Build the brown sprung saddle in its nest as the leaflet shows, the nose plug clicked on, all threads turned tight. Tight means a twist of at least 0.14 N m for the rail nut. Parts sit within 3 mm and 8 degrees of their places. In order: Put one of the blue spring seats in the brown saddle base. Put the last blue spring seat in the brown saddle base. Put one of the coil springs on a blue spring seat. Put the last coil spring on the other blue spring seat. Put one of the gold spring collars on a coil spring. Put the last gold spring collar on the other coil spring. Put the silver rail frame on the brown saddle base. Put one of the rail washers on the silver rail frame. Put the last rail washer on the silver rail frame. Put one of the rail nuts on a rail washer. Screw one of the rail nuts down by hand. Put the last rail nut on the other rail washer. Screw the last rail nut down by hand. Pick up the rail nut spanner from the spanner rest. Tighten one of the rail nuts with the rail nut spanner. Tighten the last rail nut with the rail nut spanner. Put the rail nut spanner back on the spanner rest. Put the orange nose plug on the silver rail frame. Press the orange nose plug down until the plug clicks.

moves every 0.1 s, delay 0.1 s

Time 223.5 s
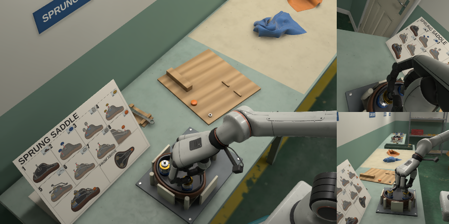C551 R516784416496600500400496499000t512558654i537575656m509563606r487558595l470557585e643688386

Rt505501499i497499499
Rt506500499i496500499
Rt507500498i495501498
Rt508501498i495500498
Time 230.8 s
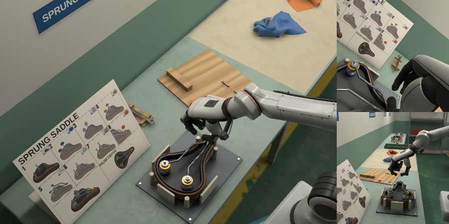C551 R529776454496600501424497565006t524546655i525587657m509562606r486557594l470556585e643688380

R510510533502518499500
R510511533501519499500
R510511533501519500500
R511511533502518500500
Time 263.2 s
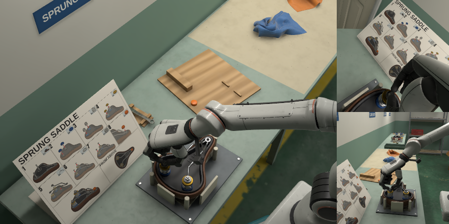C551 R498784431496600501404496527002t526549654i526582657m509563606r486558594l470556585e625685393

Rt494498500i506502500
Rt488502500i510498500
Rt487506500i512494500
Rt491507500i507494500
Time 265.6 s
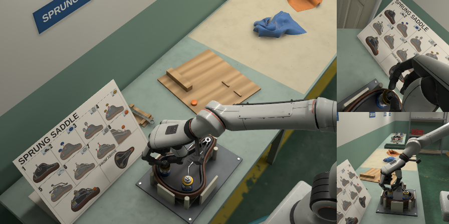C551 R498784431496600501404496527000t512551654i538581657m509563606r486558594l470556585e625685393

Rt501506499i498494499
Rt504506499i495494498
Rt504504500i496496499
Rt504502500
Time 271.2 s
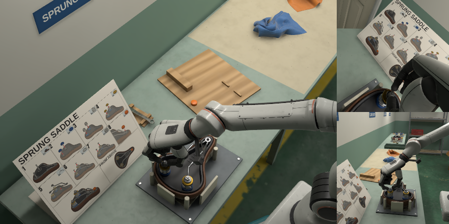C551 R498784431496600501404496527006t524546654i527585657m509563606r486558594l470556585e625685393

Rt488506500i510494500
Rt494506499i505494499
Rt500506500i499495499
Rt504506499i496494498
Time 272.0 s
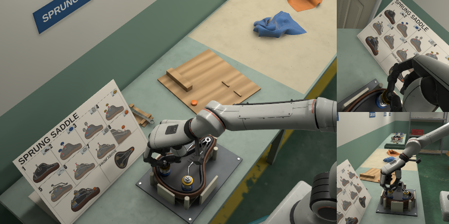C551 R498784431496600501404496527000t514556655i536577657m509563606r486558594l470556585e625685393

Rt507500499i496499499
Rt507501498i495499498
Rt508501498i495499498
Rt507502498i495498498
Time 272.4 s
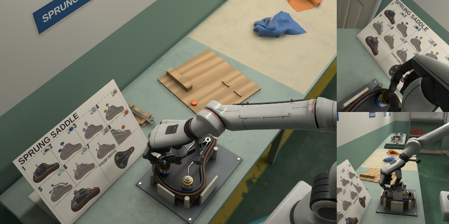C551 R498784431496600501404496527000t520552654i529580657m509563606r486558594l470556585e625685393

Rt507502499
Rt504499500i498501500
Rt502497500i499503500
Rt501495500i499505500
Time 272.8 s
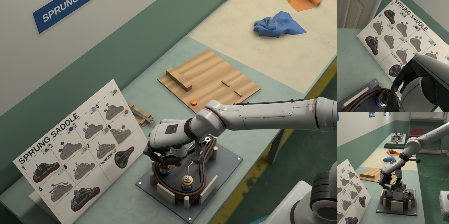C551 R498784431496600501404496527000t526551654i526581657m509563606r486558594l470556585e625685393

Rt499496500i501504500
Rt494498500i506502500
Rt488502500i510498500
Rt487506500i512495500
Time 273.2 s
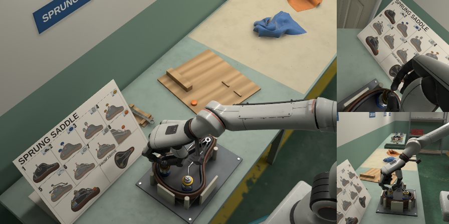C551 R498784431496600501404496527005t519547654i532584657m509563606r486558594l470556585e625685393

Rt491507500i507494500
Rt498506500i502494499
Rt503506500i497494499
Rt505505500i496495499
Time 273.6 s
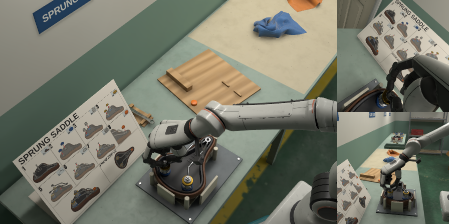C551 R498784431496600501404496527000t512555654i538576656m509563606r486558594l470556585e625685393

Rt504503500
Rt504501499i497498499
Rt505501499i497499499
Rt506500499i496499499
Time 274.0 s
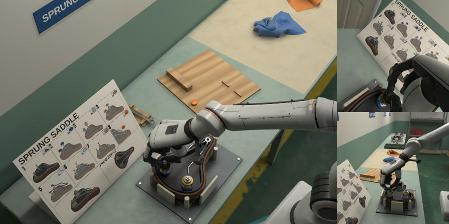C551 R498784431496600501404496527000t515555655i535577657m509563606r486558594l470556585e625685393

Rt507501498i495499498
Rt508501498i495499498
Rt508502498i495498498
Rt507502499i496498499
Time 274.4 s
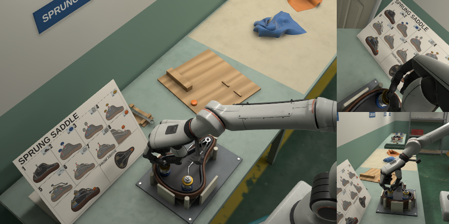C551 R498784431496600501404496527000t520552654i529580657m509563606r486558594l470556585e625685393

Rt506503499
Rt503498500i499502500
Rt502495500i499505500
Rt500495500
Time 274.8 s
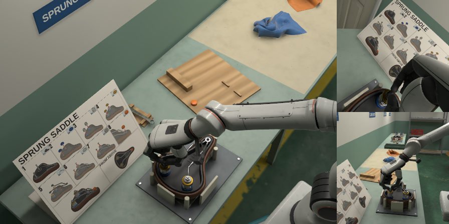C551 R498784431496600501404496527002t526549654i526582657m509563606r486558594l470556585e625685393

Rt495497500i503503500
Rt490501500i509500500
Rt487504500i512496500
Rt489506500i510495500
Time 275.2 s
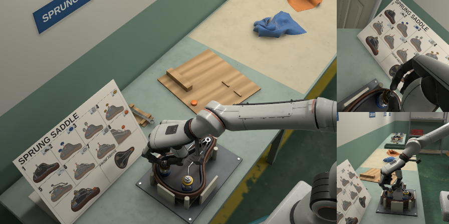C551 R498784431496600501404496527005t518547654i532584657m509563606r486558594l470556585e625685393

Rt496506500i504494499
Rt502506500i499494499
Rt505506500i496494499
Ri496496499
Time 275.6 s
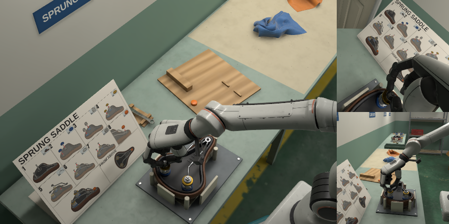C551 R498784431496600501404496527000t513555654i538577656m509563606r486558594l470556585e625685393

Rt504502499
Rt504501499i497498499
Rt505500499i496499499
Rt507500499i495500499
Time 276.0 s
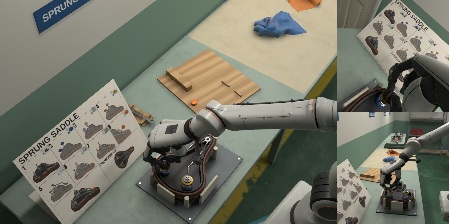C551 R498784431496600501404496527000t514555655i535577657m509563606r486558594l470556585e625685393

Rt509500498i495500498
Rt509501498i495499498
Rt509501498i496499499
Rt508502499
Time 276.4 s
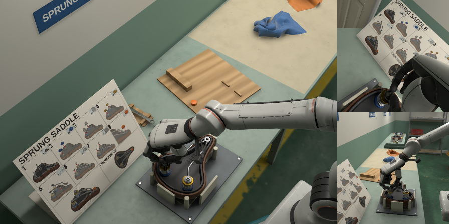C551 R498784431496600501404496527000t519552654i527578656m509563606r486558594l470556585e625685393

Rt506499500i498503501
Rt504497500i499505501
Rt503495500i499506501
Rt499496500i502504500
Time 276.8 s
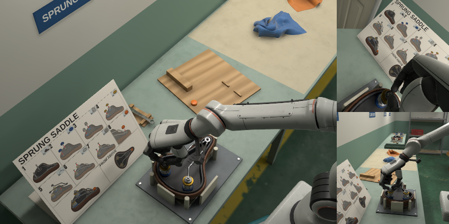C551 R498784431496600501404496527004t526548654i526583657m509563606r486558594l470556585e625685393

Rt492499500i507501500
Rt487503500i511497500
Rt487506500i511495500
Rt493507500i506494500
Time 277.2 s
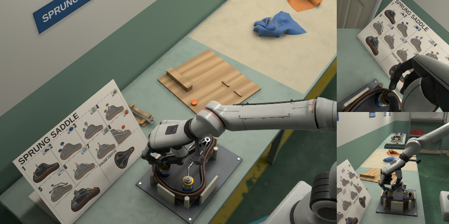C551 R498784431496600501404496527002t513549654i537582657m509563606r486558594l470556585e625685393

Rt499506499i500494499
Rt504506499i496494499
Rt505505499i496495498
Rt504503500i497497499
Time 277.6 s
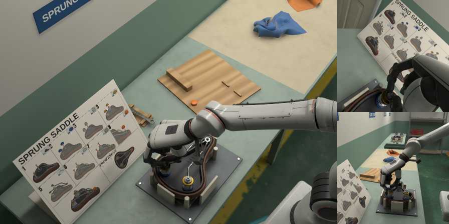C551 R498784431496600501404496527000t513556654i537576657m509563606r486558594l470556585e625685393

Ri498498499
Rt504501500i497498499
Rt505500499i497499498
Rt506500499i497499498
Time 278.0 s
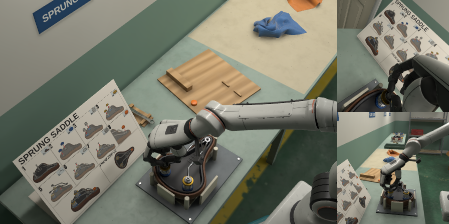C551 R498784431496600501404496527000t515555654i534577657m509563606r486558594l470556585e625685393

Rt506500499i497499499
Rt506500499i497499499
Rt506501499i497499499
hold
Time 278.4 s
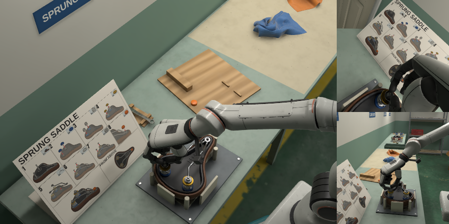C551 R498784431496600501404496527000t518553654i530578656m509563606r486558594l470556585e625685393

Rt503497500i500503501
Rt501494500i501506501
Ri502506501
Rt496498500i504502500
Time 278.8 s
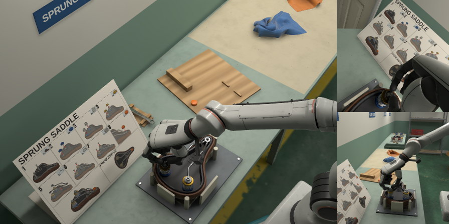C551 R498784431496600501404496527003t520548654i530583657m509563606r486558594l470556585e625685393

Rt494502500i507498500
Rt492505500i507496500
Rt495506500i505495500
Rt499505500i501495500
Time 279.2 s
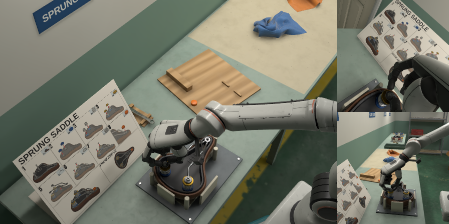C551 R498784431496600501404496527000t512551654i538581657m509563606r486558594l470556585e625685393

Rt503505499i497495499
Rt504505499i495495499
Rt504503500
Rt503502500
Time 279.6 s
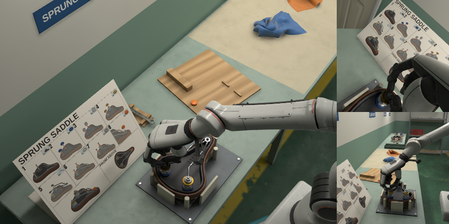C551 R498784431496600501404496527000t514556654i536576657m509563606r486558594l470556585e625685393

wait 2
Rt503501499i498498498
Rt504501499
hold
Ri498498499
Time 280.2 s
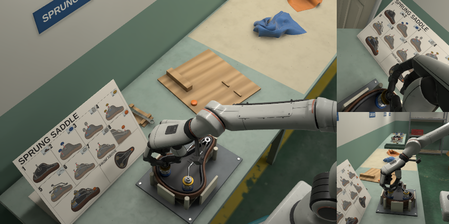C551 R498784431496600501404496527000t515555654i534577657m509563606r486558594l470556585e625685393

hold
Rt501498500i500501500
Rt499496500i503503500
Rt498495500i503504500
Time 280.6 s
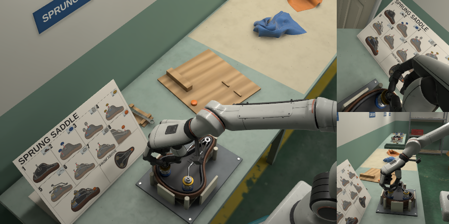C551 R498784431496600501404496527000t515554654i534578657m509563606r486558594l470556585e625685393

Rt497497500i503503500
Rt497500500i502500500
Rt497502500i503498500
hold
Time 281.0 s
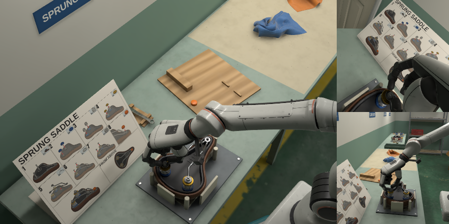C551 R498784431496600501404496527000t512551654i538581657m509563606r486558594l470556585e625685393

Rt500503500i500497500
Rt503504500i498496499
Rt505505500i496495499
Rt505504499i496496499
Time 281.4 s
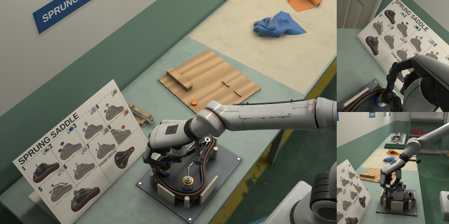C551 R498784431496600501404496527000t513556654i537576656m509563606r486558594l470556585e625685393

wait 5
Ri498498499
hold
hold
hold
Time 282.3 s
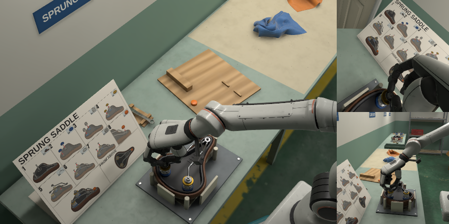C551 R498784431496600501404496527000t514556654i535577657m509563606r486558594l470556585e625685393

Rt501500500i500499499
Rt499497500i503502500
Rt497496500i504503500
Rt499495500i502504500
Rt503494500i496505500
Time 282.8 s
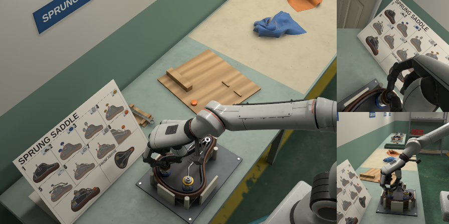C551 R498784431496600501404496527000t512552654i538580657m509563606r486558594l470556585e625685393

Rt509494500i491505500
Rt511496500i490504500
Rt499501500i502499500
Rt499501500i500501500m500499500
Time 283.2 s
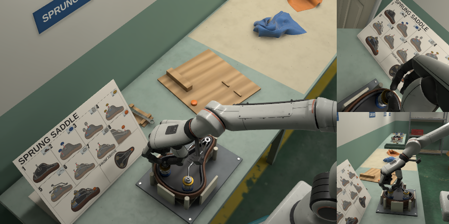C551 R498784431496600501404496527006t521547654i530585657m509563606r486558594l470556585e625685393

Rt503500500i497502499m499499499r499499499l500499499
hold
R501496500i497501500
R501490500i498500500
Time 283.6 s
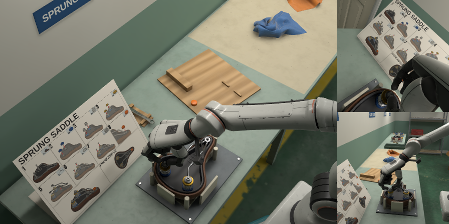C551 R498784431496600501404496527006t524547655i527587656m508562605r486557593l469555584e625685393

R501482501i498500500l501500500
R501474501i499500500
R501472500
R501476500
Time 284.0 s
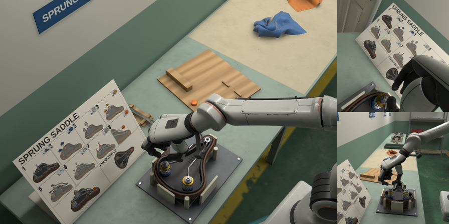C551 R498774431496600501404496527006t524547654i525587657m508562605r485557593l470555584e628685392

R500485500
R501494500
R501499500
hold
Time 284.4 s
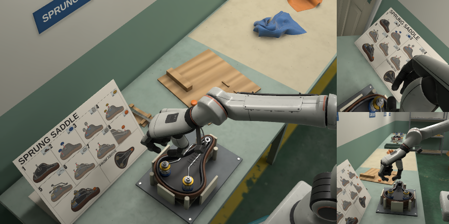C551 R498770431496600501404496527006t524547654i525587657m508562605r485557593l470555584e629685391

hold
Rt500498503i499503504m500500502
Rt500487513i498517515m499501517
Rt500468522i502539522m498521551
Rt497452518i508551514m498565566
Rt499460508i509539503m499581549
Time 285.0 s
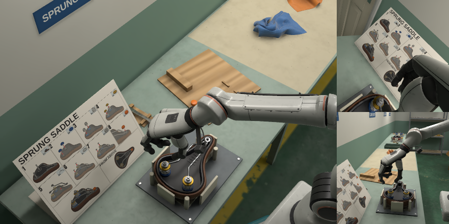C551 R498770431496600501404496527050t524523674i525618678m507571645r485557593l470555584e629685391

Rt498471498i506516499m502561518
Rm503524502
Ri501501500m502509499
Ri501504499
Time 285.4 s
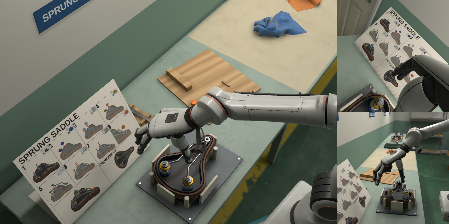C551 R498770431496600501404496527136t522486675i533644678m509645678r485557593l470555584e629685391

Rt500499500
Rm500501500 B502500500
B512501500
B526503500
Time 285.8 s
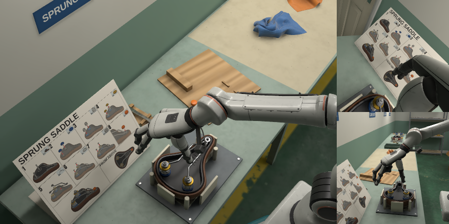C551 R497770431496600501404496527136t522484675i534649677m509649678r485557593l470555584e628685392

B537504500
B536504500
B524502500
hold
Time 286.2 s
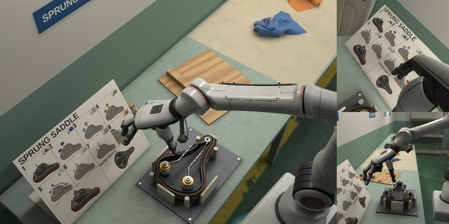C551 R486770440497600501404496527136t522484675i534649677m509649678r485557593l470555584e618685400

hold
hold
hold
hold
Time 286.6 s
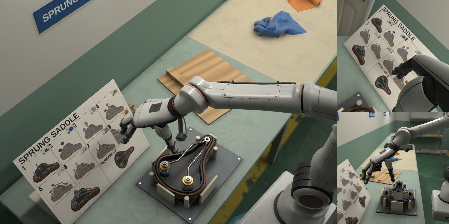C551 R486770440496600501404496527136t522484675i534649677m509649678r485557593l470555584e617685401

hold
hold
R503500505t500504501i500496501m500495500
R506502510500499500500t500509501i500490501m500489500
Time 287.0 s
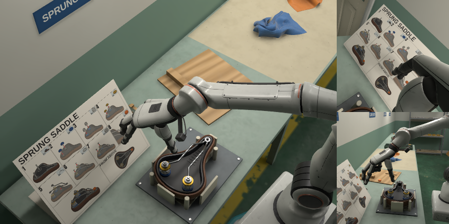C551 R486770441496600501404496527136t522485675i534648677m509649678r486557593l470555584e617685401

R509504517500497500500t500511501i500487500m500487500
R511505522500494500500t500513500i500489500m500488500
R513506526500491500500t499512500i500489500m500488500
R514506527500488500500t499512500i500488500m500488500
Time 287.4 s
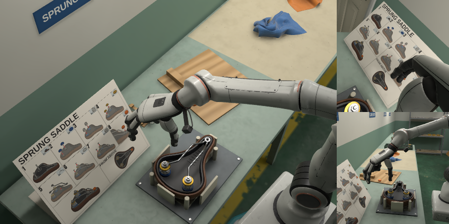C551 R491773450496600501402496519108t522502677i534631678m509631678r485557593l470555584e615685401

R513506528500487500500t500513500i500489500m500488500
R512506528500486499500t500512500i500489500m500488500
R512507527500486499500t500511500i500488500m500488500
R511507527500486500500t500510500i500488500m500488500
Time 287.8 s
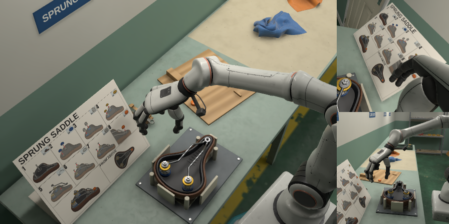C551 R495775461497600500400497501081t521515677i534618678m509617678r485557593l470555584e611685404

R510507527500486499500t500509500i500488500m500488500
R508507528500486499500t500509500i500488500m500488500
R507508528500487499500t500509500i500488500m500488500
R506508528500487499500t500510500i500494500m500495500
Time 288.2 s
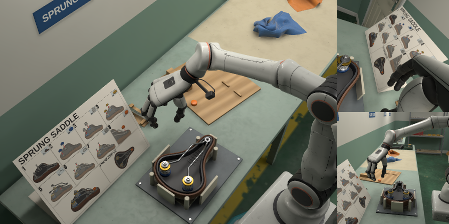C551 R499779473497600499402497479054t521527677i534602678m509602678r485557593l470555584e603686412

R504508529500486499500t500510500i500495500m500495500
R501508529500486499500t500501500m500498500l500500499
R498509528500486499500t501500500l500500501
R495508527500486500500t500501500
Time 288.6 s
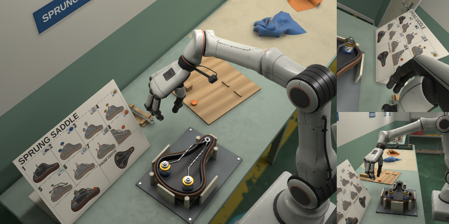C551 R500783487498600499410498456040t521534677i534595678m509595678r486557593l469555584e591691429

R491508526501487500500t500506499i500498499m500498499r500500499l501500499
R487507524501487499500t500502500i500499500m500499500r500500501l501500500
R482507520500487499500t500502500r501500500
R478506517500487500500t500503500i500499500m500499500r500501497l500500498
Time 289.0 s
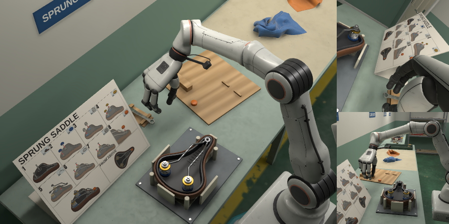C551 R496786497499600499419499441035t521538676i534594678m509594677r486557594l470555584e583698439

R475505513501486500500t500501500i500501500m500501500r500501500l501500500
R473504509501486500500m500501500r500500501l500500501
R469504506501488500500
R466504504501490500500
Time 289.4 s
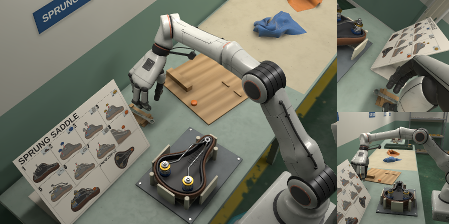C551 R482789502500600500435500424035t521539677i534595678m509595678r486557594l470555585e567716454

R470507502500494500500
R476510501
R486511501
R495510500
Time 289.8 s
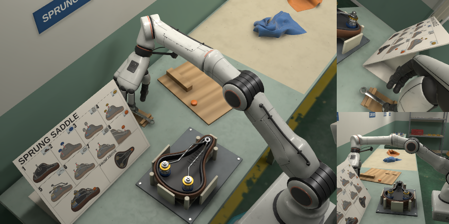C551 R472793503501600499440500420035t521539677i534595678m509595678r486557594l470555585e559728458

R500506500
hold
hold
hold
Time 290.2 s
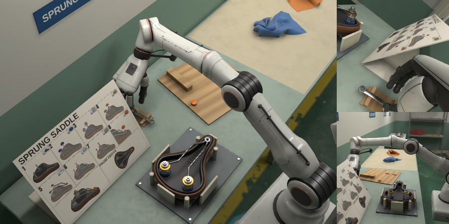C551 R471795503500600499440500420035t521539677i534595678m509595678r486557594l470555585e558729458

hold
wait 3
R502499499
hold
hold
